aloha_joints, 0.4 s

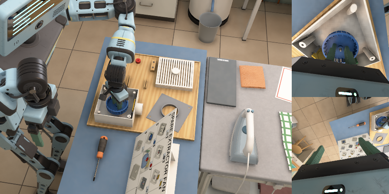R joints 27 137 29 91 142 -111 23, 329 -375 529, 0 0 -100, 0 100 0, 110. L joints 117 24 -110 113 -94 72 -42, 404 75 54, 0 0 -100, -75 66 0, 27. Torso joints 435. Base. Camera 686 -894 1434, -9 60 -80, 98 21 4
[2.051, 0.426, -1.926, 1.979, -1.641, 1.250, -0.738, 0.24, 0.467, 2.391, 0.504, 1.596, 2.485, -1.938, 0.408, 1.00, 0.435, 0.000, 0.000, 0.000]

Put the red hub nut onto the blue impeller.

[2.136, 0.460, -1.886, 2.014, -1.542, 1.294, -0.711, 0.24, 0.463, 2.390, 0.502, 1.601, 2.484, -1.933, 0.410, 1.00, 0.437, 0.000, 0.000, 0.000]
